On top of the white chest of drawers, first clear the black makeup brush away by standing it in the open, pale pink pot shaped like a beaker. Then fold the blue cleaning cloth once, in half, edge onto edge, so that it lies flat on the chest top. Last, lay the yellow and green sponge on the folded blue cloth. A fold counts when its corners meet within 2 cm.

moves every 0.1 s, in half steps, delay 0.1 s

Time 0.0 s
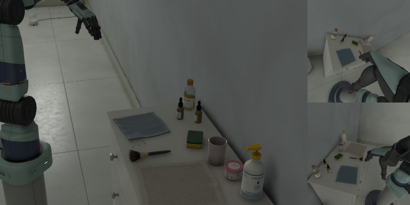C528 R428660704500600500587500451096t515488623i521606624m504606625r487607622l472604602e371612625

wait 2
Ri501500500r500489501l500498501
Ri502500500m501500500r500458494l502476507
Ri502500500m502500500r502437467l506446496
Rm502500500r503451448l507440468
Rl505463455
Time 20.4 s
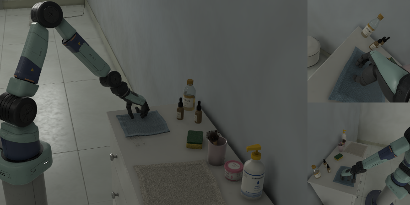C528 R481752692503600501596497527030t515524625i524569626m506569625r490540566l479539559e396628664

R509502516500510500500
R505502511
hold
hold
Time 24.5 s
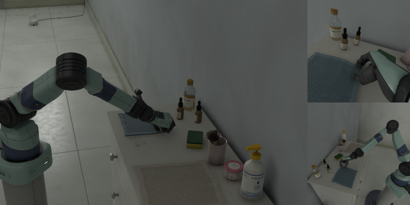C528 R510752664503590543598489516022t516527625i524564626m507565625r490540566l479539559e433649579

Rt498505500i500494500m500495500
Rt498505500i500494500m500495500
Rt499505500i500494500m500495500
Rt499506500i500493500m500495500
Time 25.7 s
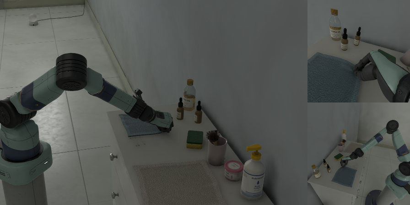C528 R510752664503590543598489516000t515541624i524544624m505554625r490540564l479539557e433650578

R494506498r500500497
R493504500r500500497l501501498
R493502500i494490495r500500497l500500498
R492502497l500500498
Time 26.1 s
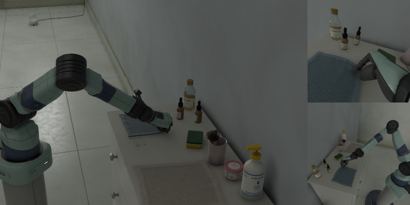C528 R510752664503590543598489516000t517541624i525545624m509554625r490540560l479540554e433650578

R492502497r500501497l500500498
R492504497l500501498
R494504498
Rr500501499l500501499
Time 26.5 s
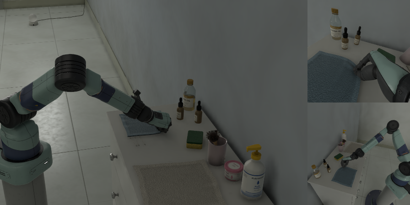C528 R508752663503590543598489516000t517541624i525545624m509554625r490541557l479540552e433650577

Rl500501499
Rr499501499
Rr499501499l500501500
Rr500501499
Rr500501499
hold
R497502501499500502500
R497496505492498504500
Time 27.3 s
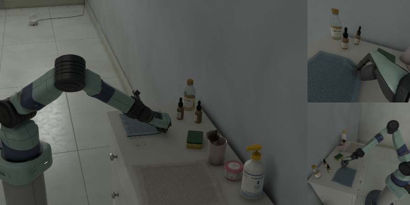C528 R508752663503590543598489516000t517541624i525545624m509554625r490543556l478542551e433650577

R497488512483496508500
R497480515478494507500
R499474516478496507500
R501472513479496506500
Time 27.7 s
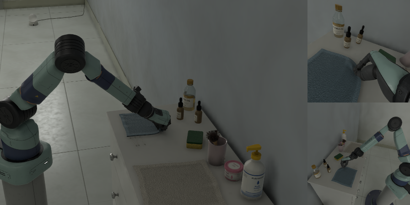C528 R507751665499594535598494519000t516541624i525544624m509554625r490543556l478542551e430639592

R501468517481496504500
R502468518477498502500
R496470524472498498500e441474655
R495472530467500495500e437486650
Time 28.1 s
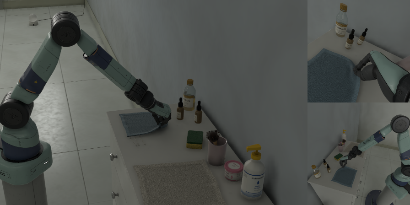C528 R507746667495597523598500521000t516541624i525544624m509554625r490543556l478542551e422628623

R493472532466500494500e433496641
R494474534464500493500e432508639
R493474536462500492500e428518637
R492476541459500490500e424530639
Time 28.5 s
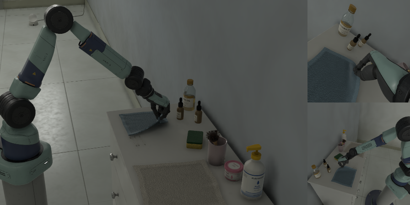C528 R506742672499600502598501521000t516541624i525544624m509554625r490543556l478542551e411627648

R492478545454500489500e419546643
R490480548454500489500e418564645
R490484551452500490500e418576638
R488486550452498490500e423588627
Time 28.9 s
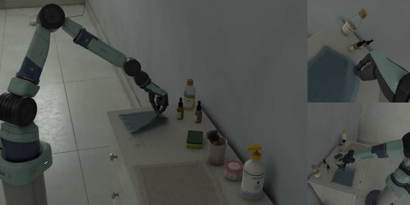C528 R505738679505597476598500521000t516541624i525544624m509554625r490543556l478542551e398633672

R490492551452498490500
R489500553454500489500
R489512557454500489500
R487522559454500489500
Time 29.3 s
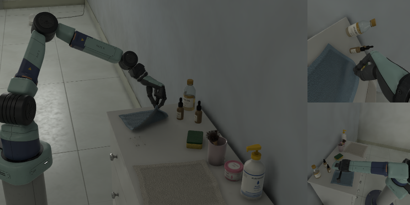C528 R503736687511586450598500522000t516541624i525544624m509554625r490543556l478542551e385649693

R487526556458498491500
R491524547465498491500m496486493
R492518533476500493500
R495512518486500496500
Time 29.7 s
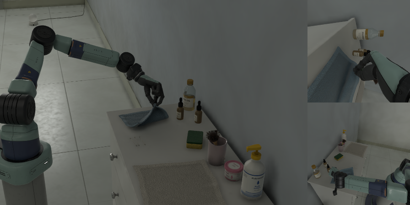C528 R502739695516571431597500523000t514541624i524543623m504554625r490543556l478542551e378668705

R498504506t505527487
hold
hold
hold
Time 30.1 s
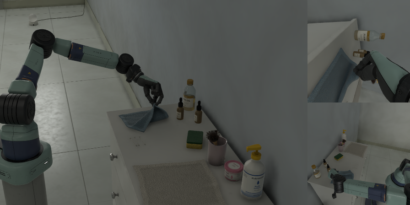C528 R501740697517567428597500522000t513542624i523542623m502553625r490543556l478542551e377673707

hold
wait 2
R494510516496492499500
R488520533494484498500
R483532551489474498500
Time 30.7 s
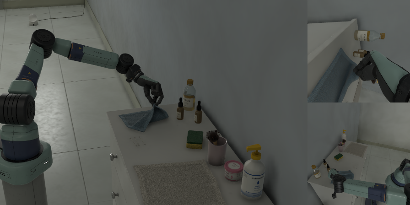C528 R501740697518567428597500523000t513542624i523542623m502553625r490543556l478542551e377673707

R482536556488472497500
R484542549491478496500
R488542536495486497500
R494530520
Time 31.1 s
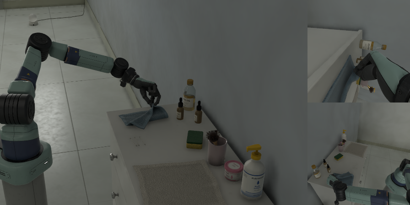C528 R499746706530562427593500538000t513543623i523542623m501553625r490543556l478542551e371679710

R496514509500498500500
hold
hold
hold
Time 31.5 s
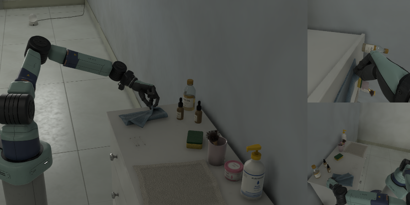C528 R498750709532561428592500540000t513543623i523542623m501553625r490543556l478542551e370682711

Rt505522490i497495498m504489494r500500501
Rt503506496i500507501m504499497r500499504l500499501
Rt502486501i501521503m503512500r500498508l500499504
Rt500479501i499524501m501516500r500499506l501498505
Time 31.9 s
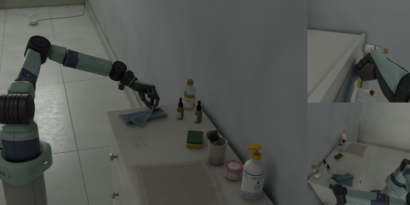C528 R498750709532561428592500540000t515543623i524549625m505556624r490542558l478541552e370682710

Rt499477502i499515501m501517501
Rt499489501i499510500m501508501r500500502l500500502
Rt500497500m500502500r500500502l500500502
Rm500499500
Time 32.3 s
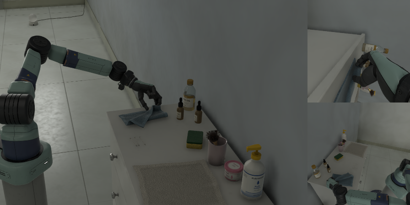C528 R498750708532561428592500540035t515521625i523569626m507573625r490541564l478540556e370682710

Rr500499501l500500502
Rr500499501
hold
hold
Rl501499501
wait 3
R497478508502500501500
R494452516505500503500
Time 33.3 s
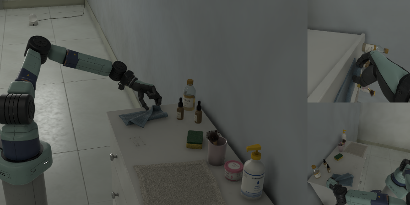C528 R498750708532561428592500540035t515522624i523571626m506572625r490540566l479539560e370682710

R495416511521502509500
R499394497535502516500
R502378475539496521500
R502374465534486525500e530328393
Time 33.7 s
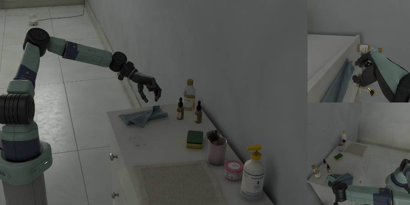C528 R497738710528570434592500539035t515522624i523571626m506572625r490540566l479539560e371668706

R500374457528480523500e530338376
R498374456525476524500e530352361
R498372453523474523500
R498378448524472525500
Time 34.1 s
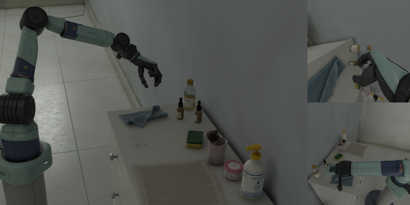C528 R497717704523584451587505549035t515522624i523571626m506572625r490540566l479539560e377639685

R499394440527468528500
R499420432531464533500
R499474430534460535500
R499530432536460533500
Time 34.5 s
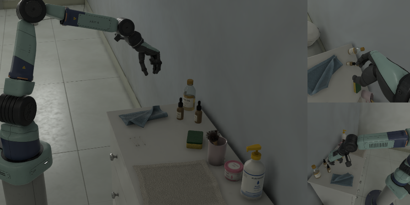C528 R496698695515594469575509566035t515522624i523571626m506572625r490540566l479539560e384621657

R499580440532464528500e570500448
R501608448527470525500
R501624455523474523500
R503628456522476522500
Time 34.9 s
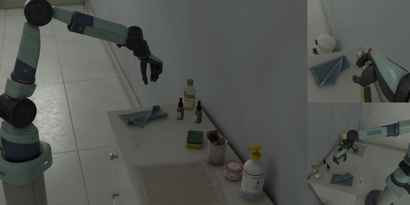C528 R495708685502599490556507582035t515522624i523571626m506572625r490540566l479539560e395619644

R499626458520478520500
R499620461519478518500e598546490
R499600468516482515500
R500576474514486512500
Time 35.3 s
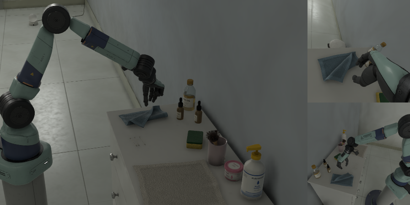C528 R495730678490599502544503590035t515522624i523571626m506572625r490540566l479539560e412625642

R500544486
hold
hold
hold
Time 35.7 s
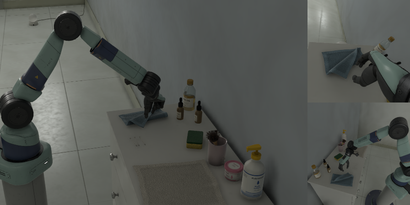C528 R495740675485599507538499593035t515522624i523571626m506572625r490540566l479539560e421630640

R487520506
R473540511499502502500
R467554514499504502500
R470554513
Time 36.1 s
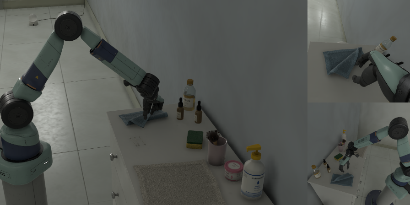C528 R493743676484598507538499592035t515522624i523571626m506572625r490540566l479539560e422631641

R480548508
R489540505500502500500
R497524501
hold
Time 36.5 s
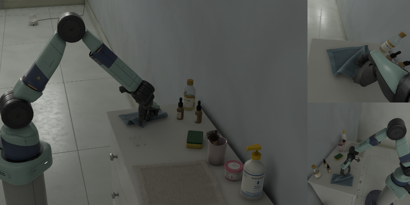C528 R489751678484598507540500592035t515522624i523571626m506572625r490540566l479539560e424632641

hold
Rt500505500i500495500m500495500
hold
Ri500495500m500495500
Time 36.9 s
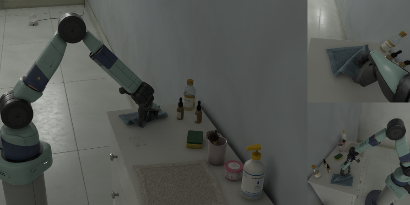C528 R489752678484598508540499592032t515523624i523570625m506570625r490540566l479539560e424633641

Rt500504500i500494500m500495500
Rt500504500i500494500m500495500
Rt500504500i500494500m500495500
Rt500504500i500493500m500495500
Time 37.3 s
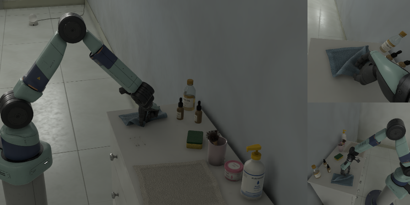C528 R489752678484598508540499592021t515529624i524565626m507563625r490540566l479539560e424633641

Rt500504500i500493500m500495500
Rt500504500i500493499m500495500
Rt500504500i499492499m500495500
Rt500504500i499493499m500495500
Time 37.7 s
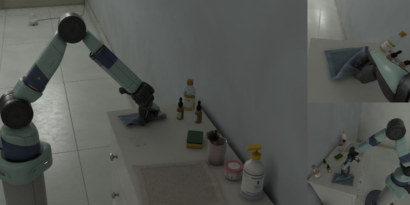C528 R489752678484598508540499592009t515533624i524558626m507557625r490540566l479539560e424633641

Rt500505500i499494500m500495500
Rt500506500i499500500m500495500
Rt500507499m500494499
Rt500509499i500501499m499494499
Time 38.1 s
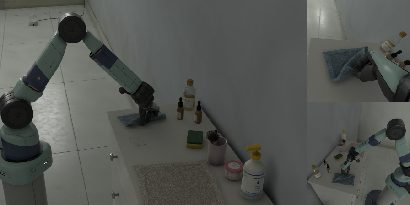C528 R489752678484598508540499592003t515535625i524554626m507553626r490540566l479539560e424633641

Rt501514495i499491497m499493496r500500499l500500499
Rt503524490i497485495m498488493r500500497l500500497
Rt504533484i495482493m498484490l501500497
Rt504532485i495484494r500500497
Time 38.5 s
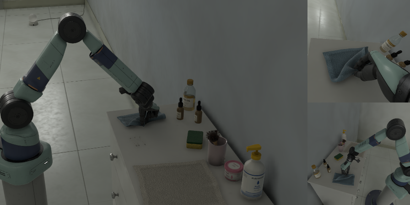C528 R489752678484598508540499592000t514536625i524552625m507552626r490540565l479539558e424633641

Rr500500497l501501497
hold
Rr500500497l500500498
Rr500501497l500500498
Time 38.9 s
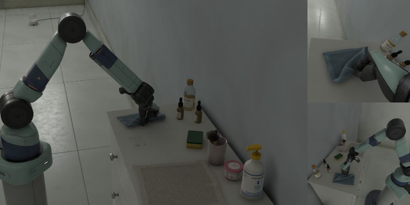C528 R489752678484598508540500592000t513537625i522550626m505551626r490540561l479540555e424633641

Rl500500498
Rr500501498l500501498
Rr500501498
Rl500501499
Rr499501499l500501499
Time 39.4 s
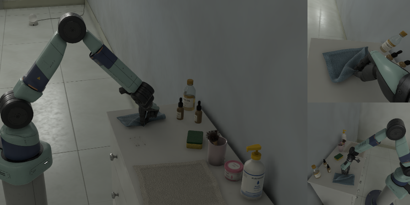C528 R489752678484598508540500592000t513537625i522550626m505551626r490541557l479541552e424633641

Rr499501499
Rr500501499
Rr500501499
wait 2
R497498501496504492500
R493488503493508486500e466478508
R490478508488514478500i498485493
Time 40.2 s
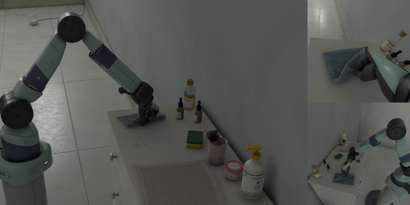C528 R488752678486599507541500591000t513537625i521550626m505551626r490543556l478541551e424632641

R489468509484518473500
R488466511480520468500
R485470512478520468500
R484474513478520468500
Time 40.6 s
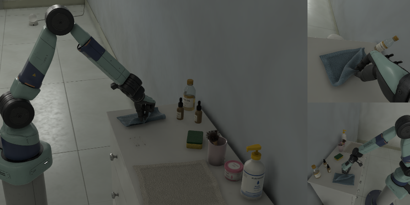C528 R487747679503600498551501586000t512537625i519551625m505551626r490543556l478541551e413626642

R484476513478522468500
R484478513478522468500
R483480515478520468500
R485482516477520470500
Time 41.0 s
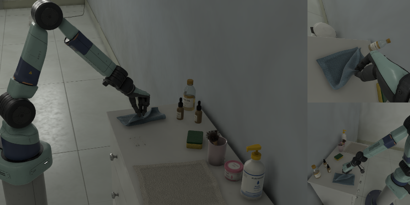C528 R485743681520596483562501579000t512537625i519550625m505551626r490543556l478541551e402621643

R483486515474520471500
R483490515473522472500e466502544
R484492513472522474500
R484494513472522474500
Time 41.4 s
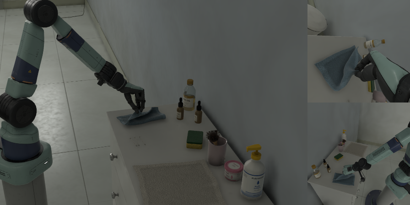C528 R483740683533588465571501570000t512537625i519550625m505551626r490543556l478541551e395620646

R483494515469522475500
R482498517469520475500
R482504517468520476500
R480512516469520477500
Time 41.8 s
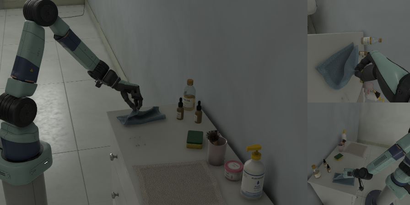C528 R480738685540574446580501560000t512537625i519550625m505551626r490543556l478541551e393622655

R479518517468522479500
R479524517468522479500
R477528516467522481500
R475534517469520482500
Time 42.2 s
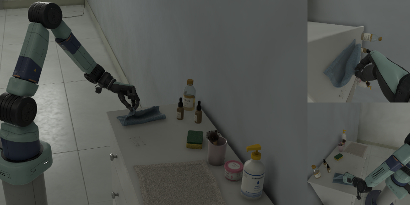C528 R476741687540556428587500549000t512537625i519550625m505551626r490543556l478541551e394629668

R470540516473516487500e497564580
R475544512482510491500
R483542508489506495500
R491530503
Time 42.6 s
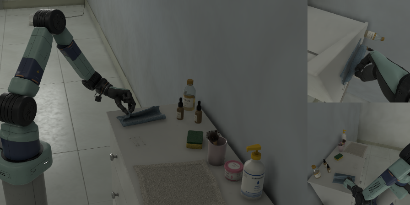C528 R472747689537542417591500541000t512537625i519550625m505551626r490543556l478541551e394640682

hold
hold
hold
hold
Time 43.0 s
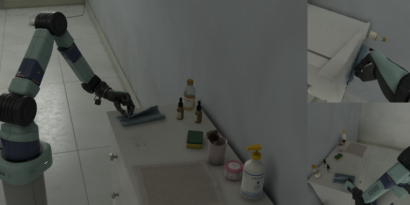C528 R471750689537540416592500540000t512537625i519550625m505551626r490543556l478541551e394643685

hold
hold
hold
Rt506526489i501489495m500490494r500500501l500500501
